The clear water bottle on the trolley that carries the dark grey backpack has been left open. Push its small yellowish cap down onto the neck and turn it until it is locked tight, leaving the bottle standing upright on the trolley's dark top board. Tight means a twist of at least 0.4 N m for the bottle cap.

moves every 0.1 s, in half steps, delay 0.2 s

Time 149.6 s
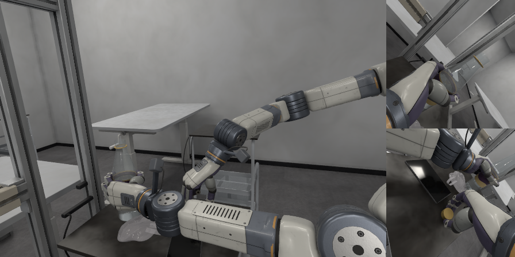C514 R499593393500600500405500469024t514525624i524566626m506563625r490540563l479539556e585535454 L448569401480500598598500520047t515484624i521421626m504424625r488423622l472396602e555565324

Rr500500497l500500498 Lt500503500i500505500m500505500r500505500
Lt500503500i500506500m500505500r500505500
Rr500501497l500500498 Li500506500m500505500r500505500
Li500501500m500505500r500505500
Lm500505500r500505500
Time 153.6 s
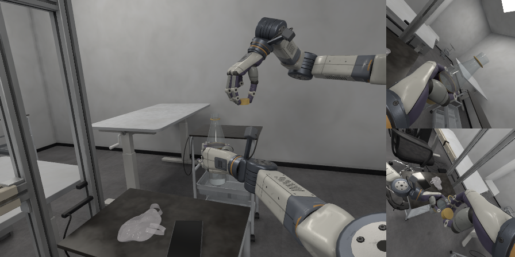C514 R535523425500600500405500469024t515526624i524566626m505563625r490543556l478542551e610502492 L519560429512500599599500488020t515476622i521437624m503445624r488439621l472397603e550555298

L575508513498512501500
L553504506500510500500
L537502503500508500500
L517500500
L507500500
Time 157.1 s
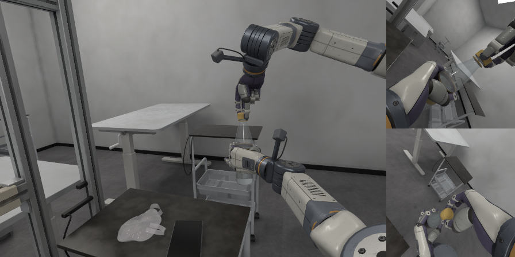C514 R536534425500600500517500599023t513526624i525565625m506562624r490543556l478542551e590472456 L537562432520500598598500480020t514475622i520437624m504445624r488440621l472397603e552558299

hold
hold
hold
Rt505520495i497489497m500494498
Rt502507498i499496499m500498499
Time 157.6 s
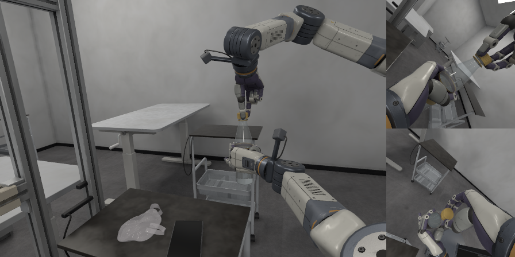C514 R536534425500600500537500593023t514526624i525565625m506562624r490543556l478542551e590469451 L537562432520500598598500480020t514475623i520436624m504445624r488440621l472397603e552558299

Rt500499500i500501500m500501500
Rt500497500i501503500m500503500
Rt500495500i500505500m500505500
Rt501492500i500510500m500512501r500499502l501498502
Rt501494500i499508500r500498506l501497504
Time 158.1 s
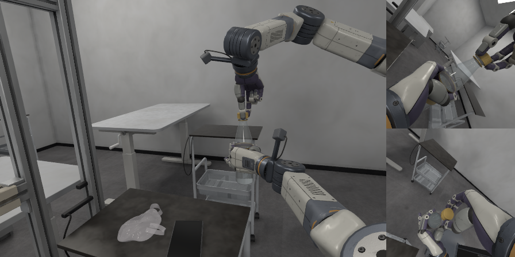C514 R536534425500600500537500593030t513522624i525568625m506566625r490543556l478542551e589469451 L537561432520500598598500480020t514475623i520437624m504445624r488440621l472397603e552558299

Rt501498500i499504500r500499504l500499504
Rm501502500r500499503l500499503
Rr500500502
R502498499500492500500l500500502e505490497
R500498500501454502500r500500502l501500502e523464501
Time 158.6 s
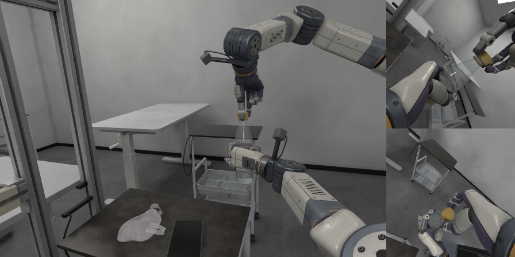C514 R536534425500600500537500593043t514518624i524575625m506575625r490541561l478539556e589469451 L537562432520500598598500480020t514475623i520437624m504445624r488440621l472397603e552558299

R501500502501412502500r500500502
R503498500500384500500r500500502l501500502
R503498500500378500500r500500502
R500500503500374500500l500500502
R498500501500374500500r500499501e564508597
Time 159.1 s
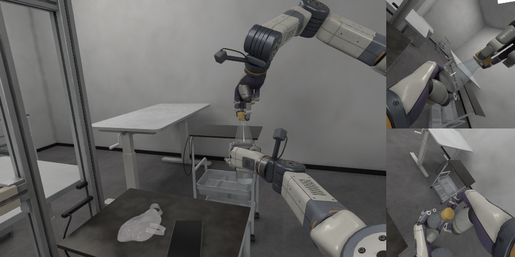C514 R536534425500600500471500596043t514518624i524575625m507575625r490541564l479539558e598463460 L537562432520500598598500480020t514475623i520437624m504445624r488440621l472397603e552558299

R500500500500376500500r500499501
R502498499500378500500
R501500502500380500500e564546590
R500500503500384500500
R498500501498394501500 Lt503484497i500506499m501508496r500504498
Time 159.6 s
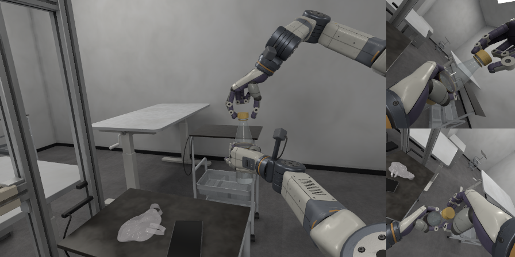C514 R536534425501600501403500525043t514518624i524575625m507575625r490540566l479539560e612469482 L537562432520500598598500480020t514475623i520437624m504445624r488440621l472397603e552558299

R498500501498402501500
R498500501497406500500
R497500500499406498500e490586527
R497500500500406500500e474610518
R498502501500402500500e457618501
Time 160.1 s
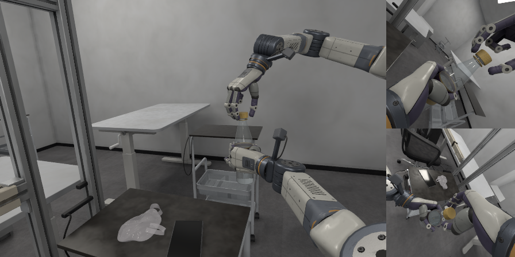C514 R536534425500600501416500446043t514518624i524575625m507575625r490540566l479539560e618484493 L537562432520500598598500480020t516475623i520436624m504446624r488441620l472397603e552558299

R500502503500390500500
R500502500500402500500
R499500496498442501500 Lt500484497i501508499r500502499
R500500497500478500500
hold
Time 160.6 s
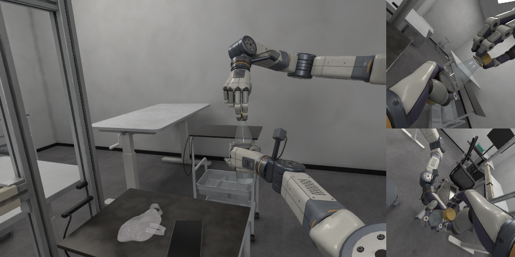C514 R535535425500600500475500403043t514518624i524575625m507575625r490540566l479539560e607503490 L537562432520500598598500480020t516475623i520436624m504446624r488441620l472397603e552558299

hold
Rt501504500i500495500m500495500
R500500500500502500500
R502498499500504500500t500504500i500494500m500495500
R500498500500510500500t500504500i500494500m500495500
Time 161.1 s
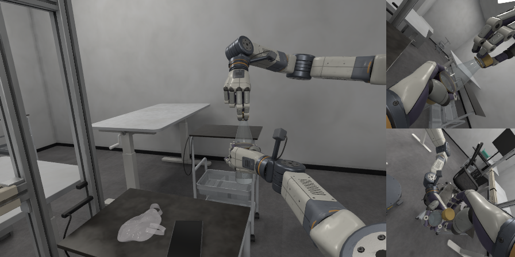C514 R536534425500600500476500403036t515520624i524572626m507572625r490540566l479539560e607503490 L537562432520500598598500480020t514476623i521436625m504446624r488440620l472397603e552558299

R500500500500522500500i500494500m500495500
R500500500500538500500t500504500i500494500m500495500
R500500500500558500500t500499500i500499500m500495500
R500500500500574500500m500497500e538466522
R500500500501588502500t502511498i499493498m499495498r500500499l500500499
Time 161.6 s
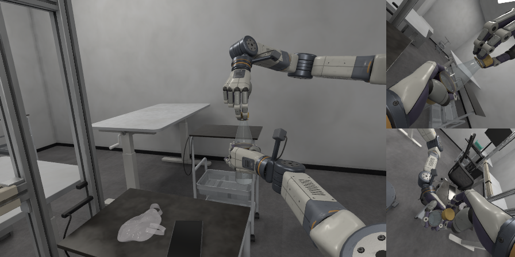C514 R535534425500600500454500411028t514523624i524566626m507566626r490540566l479539560e611501492 L537562432520500598598500480020t514476623i521436625m504446624r488440620l472397603e552558299

R502500499501596502500t503524494i498488496m499492496r500500497l500500497
R500500497498600501500t504532490i497484495m499488494l501500497
R499500498498600501500t504530490r500500497 Lt503483497i499508498m500507497
R499500498498604501500t505530490i497483495m500487495r500500497l501501498e474476477
R499498498500612500500l501501498
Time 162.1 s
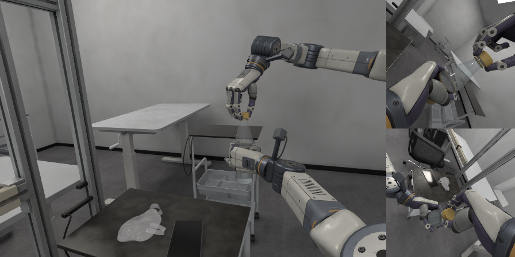C514 R535535426500600500405500468024t513525624i524565625m506564625r490540563l479539557e616490494 L537562432520500598598500480020t514476623i521436625m504446624r488440620l472397603e552558299

R499500498500620500500t505529490m500487494r500500497l500500498
R497498500500628500500m499486494r500500497l500500498e429454423
R500500500500626500500e429452413
R500498500502618499500t506529490i497483494r500501498l500501498
R500498500502608499500e445454409 L500498500497500500500
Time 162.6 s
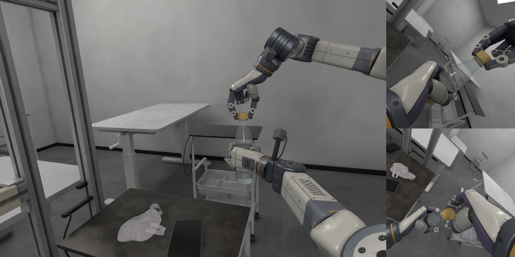C514 R535535426500600499420500560024t513526624i524564626m506564625r490540559l479540554e602482481 L537562432520500598598500480020t515476623i520436624m504445624r488440620l472397603e552558299

R500500500502592499500e465440412 L500500500
R501498502502578499500r499501499l500501498e477442423
R503498498502564499500
R503498498502552499500e482482454
R500500497500546500500t511528490r500501499e487482458
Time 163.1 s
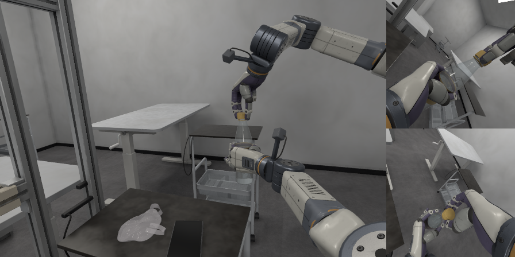C514 R535535426500600500480500598023t510526623i524564626m506565626r490541557l478541551e594472463 L537561432520500598598500480020t515476623i520436625m504446624r488440620l472397603e552557299

R502498496500542500500e492476457
R502498496500530500500t514528491m499485493r500501499
hold
Rt515528490r500501499 Lt502486497i500509497
hold
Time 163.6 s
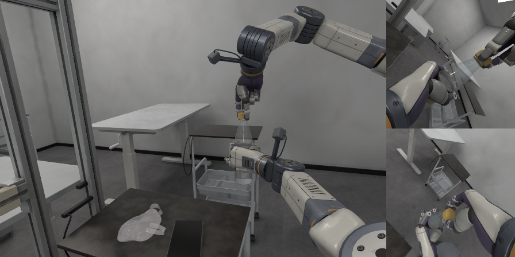C514 R535535425500600500508500600023t508526623i524564626m505565625r490542556l478542551e592469455 L537561432521500598598500479017t515474623i520436624m504447623r488441620l472397603e551557299

Rt516529490i497483493r500501500
hold
R501498502500504500500
R503498500500518500500
R502500499502532499500e492492471
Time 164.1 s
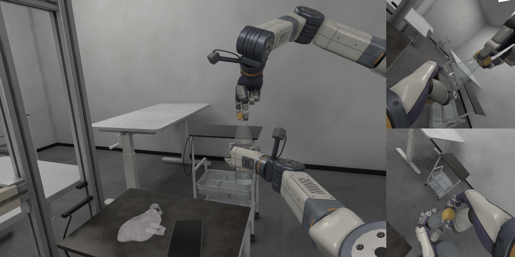C514 R536535425500600500508500600023t511526624i525564626m505563625r490543556l478542551e592469455 L537562432521501598598500479014t516472622i520438623m504449623r488442619l472397603e551557299

R499500496502542499500e491486460 Lt500488498i500506499
R499498496503542500500t515529489i496482493m500487494
R500498497501530502500
R501498502 Lt500487497m500503499r500498501
R501498502
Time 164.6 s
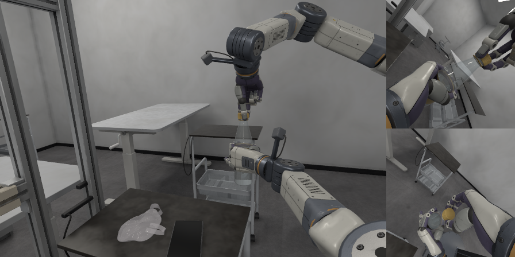C514 R536535424500600500534500594022t510526623i525564626m505564625r490543556l478542551e590468449 L537562432521501598598500479014t515472622i520438624m504449622r488442619l472397603e551557299

Rt517529489i495482493
hold
R500498500502512499500
R502498499502526499500t518530489e495494476
R502498499500532500500e498486470
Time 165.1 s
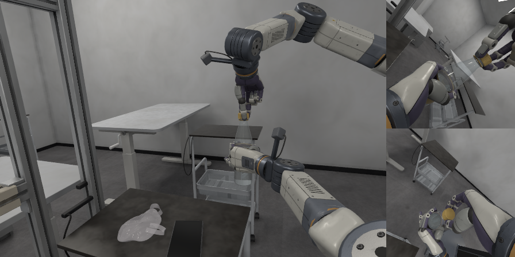C514 R536535424500600500536500593023t510526623i524564626m505563625r490543556l478542551e590468449 L537562432521501598598500479013t514471622i520438624m504449623r488440620l472397603e551557299

hold
R502498499t519530489
Lm500501499r500501500
hold
Rt514523494i497486495m500490496
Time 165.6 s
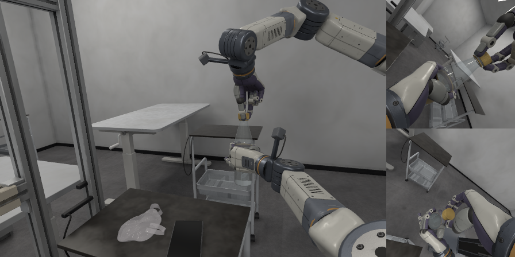C514 R536535424500600499548501588023t510526624i524564626m505563625r490543556l478542551e590466446 L537562432521501598598500479012t514471622i520438623m504450622r488440620l472397603e551557299

Rt505508499i499495499m500497499
Rt500499500i500501500m500501500
Rt500497500i500504500m500503500
Rt501496500i500505500m500505500
Rt504490500i500513499m500512500r500498503l500499503 Lm501501501r500501500
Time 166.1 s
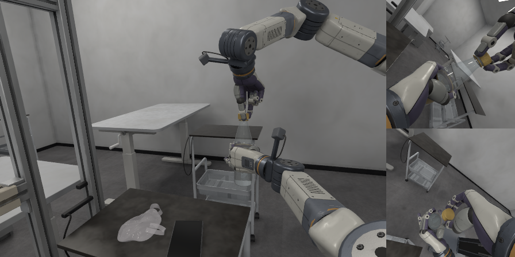C514 R536535424500600500548500588027t509524624i524566626m505565625r490543556l478542551e589466446 L537562432521501598598500479012t514471622i520438623m504449622r488441620l472397603e551557299

Rt506491500i500510500r500499503
R500500500t505496500i500506500m501507500r500498506l501498506
Rt503501500r500499504l500499503 Lt503489498m500502499r500502499
hold
R502496499r500500502l500500502
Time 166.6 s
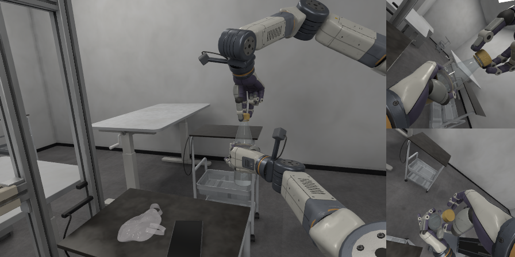C514 R536535424500600500549500587046t515516624i524577626m506576625r490541562l478540556e589466446 L537562432520500598598500480013t514471622i520438623m505448624r488441620l472397603e552557299

R504474502r500500502l500500503
R507446507r500500502l501500502 L499498498
R518422522r500500502l501500502e532458514 L487498495500496500500
R531414540e549438514 L470496489500490500500
R543428553r500500502e558438527 L446494482500484500500
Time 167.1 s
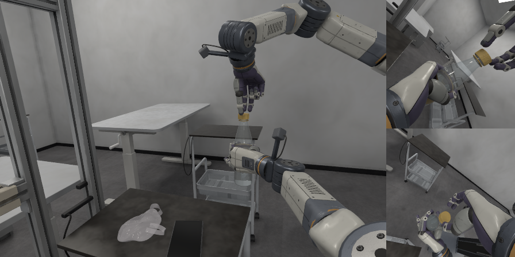C514 R537526426500600500549500587045t515517624i524577626m506576625r490541564l479539558e592462447 L536562432520500598598500480013t515471622i520438623m505449623r488443619l472397603e552557299

R547448560r500499501e558452540 L427492476500480500500
R540474550 L408490470500478500500
R528486539 L393490466498476501500
R514494520 L386488463498478501500
L386486463500478500500
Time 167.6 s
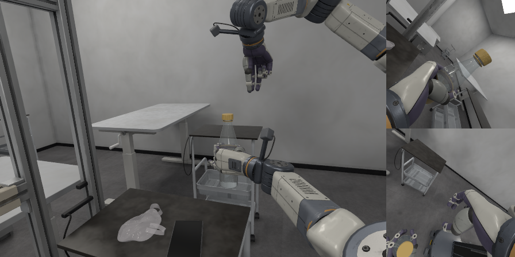C514 R546515438499600500549501587045t515517624i524577626m506576625r490540566l479539559e604452455 L518560426504500600600500496013t515471622i520438623m505449623r488443619l472397603e551555297

R502500499 L389486464500478500500
L390486463500476500500
L390486465500476500500
L390488465500478500500
L390490465500478500500t502488497m500501500
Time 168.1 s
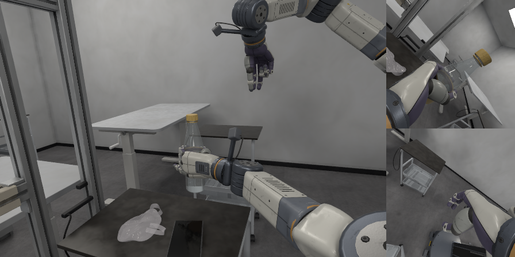C514 R547515439500600500549500587045t515517624i524577626m506576625r490540566l479539559e605452456 L490557417485499599599500515013t515471622i520438623m505449623r488443619l472397603e548552297

L389490464500478500500
L389494464500476500500e484484529
L389496464500476500500
L394504467498476501500
L403512471499478498500
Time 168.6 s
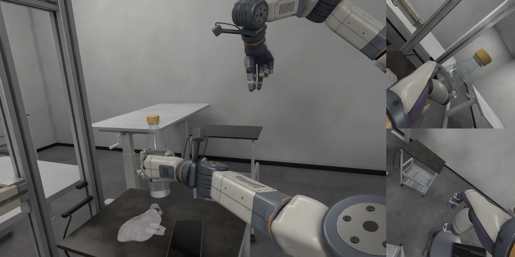C514 R547515438500600500549500587045t515517624i524577626m506576625r490540566l479539559e605452456 L462555408468498595595500532013t515471622i520438623m505448624r488443619l472397603e545549304

L418526475499478498500
L440538481499478498500r500502499
L466548490500476500500
L485548496500476500500
L498538501500480500500
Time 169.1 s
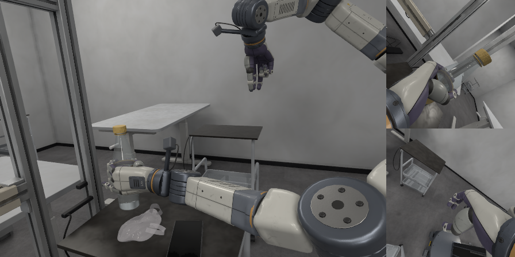C514 R547515438500600500549500587045t515517624i524577626m506576625r490540566l479539559e605452456 L444562402452498587588500548013t515471622i520438623m505448624r488443619l472397603e545551316

L501524502500484500500
L501512502
L500506500499496498500
L500500500
hold
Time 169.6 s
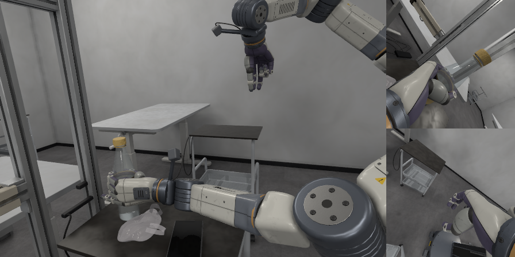C514 R547515438500600500549500587045t515517624i524577626m506576625r490540566l479539559e605452456 L443568402442498582582500558013t515471622i520438623m505448624r488444619l472397603e547554322

hold
L500500500500500500500t500494499i500503500m500501500
Lt499500500i500501500m500500501r500500501
Lt500502500i500498500m500498500r500498500
Lt500503500i500496500m500496500r500496500
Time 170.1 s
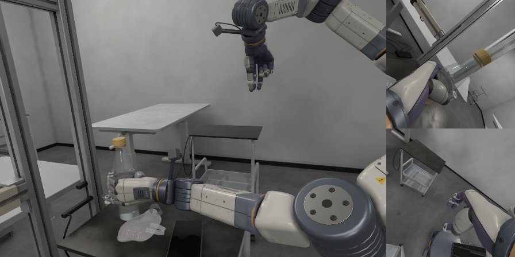C514 R547515438500600500549500587045t515517624i524577626m506576625r490540566l479539559e605452456 L443568402442498582582499558015t515472622i520438624m505448624r488444619l472397603e547555322

Lt501510501i500488501m500479502r500487501
Lt501526502i500476502m500464501r499469502l500499500
Lt501538499i500461499m500461500r500460501
Lt501528499i500472499m500475499r500472501
Lt500513498i500488499m500486499r500486500l500499499
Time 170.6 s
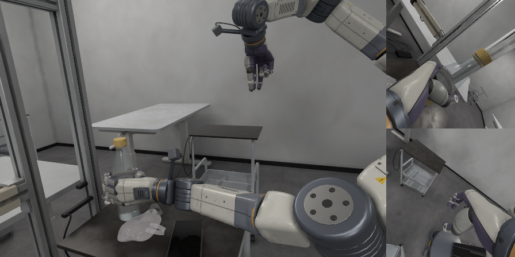C514 R547515438500600500549500587045t515517624i524577626m506576625r490540566l479539559e605452456 L443568402442498582582499558070t515498625i520412626m504414626r487414622l472397603e547554321

Lt500501500i500502501r500497500l500498499
L504500495t499498501l500497498
L511500485
L524500468
L537498452l500499499e510508424
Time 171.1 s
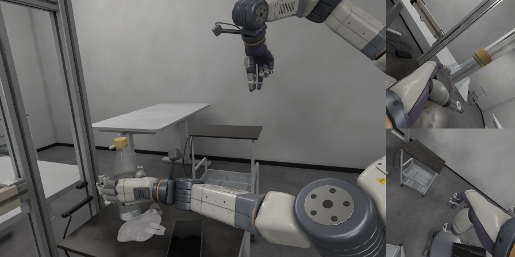C514 R547515439500600500549500587045t515517624i524577626m506576625r490540566l479539559e605452456 L444568401442498582582499558095t515511623i520401626m504401625r487400621l472397603e547555320

L550494433t500498501e516506401
L563488416t500496501e523500381
L569482410e529496379
L565474415e529486389
L550472433
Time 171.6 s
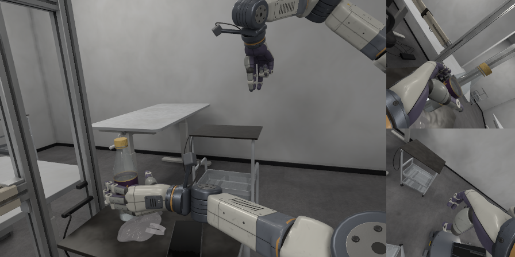C514 R547515438500600500549500587045t515517624i524577626m506576625r490540566l479539559e605452456 L456566385442499581581499558091t515507625i520401626m504401625r487400621l473399604e551556297

L535476453
L519482472
hold
L502498496
L500500500l499497499
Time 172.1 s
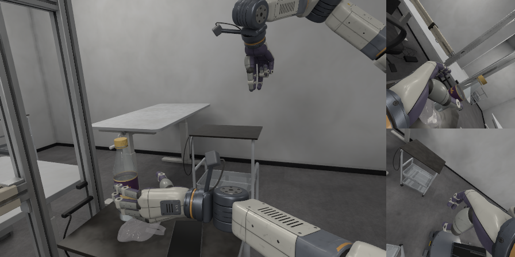C514 R547515438500600500549500587045t515517624i524577626m506576625r490540566l479539559e605452456 L464561374442498581581499558090t515506625i520401626m504401625r487400621l473399604e555553283

Ll499499500
Ll499502501
hold
Ll500502501
hold
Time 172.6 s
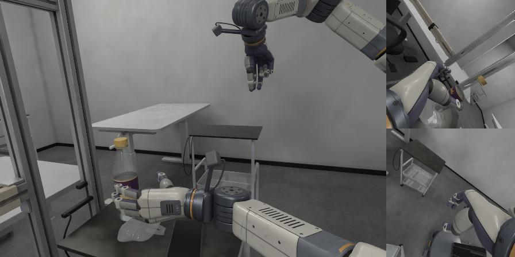C514 R547515438500600500549500587045t515517624i524577626m506576625r490540566l479539559e605452456 L464561374442498582582499558090t515506625i520401626m504401625r487400621l472401605e555553283

hold
hold
hold
hold
hold
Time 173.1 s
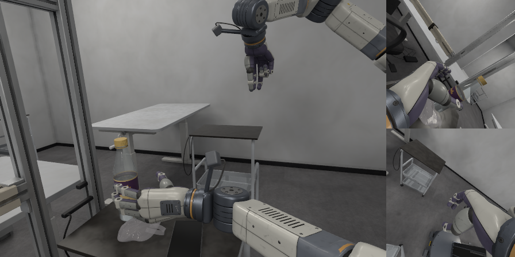C514 R547515438500600500549500587045t515517624i524577626m506576625r490540566l479539559e605452456 L464561374442498582582499558090t515506625i520401626m504401625r487400621l472402606e555553283

hold
hold
hold
hold
hold
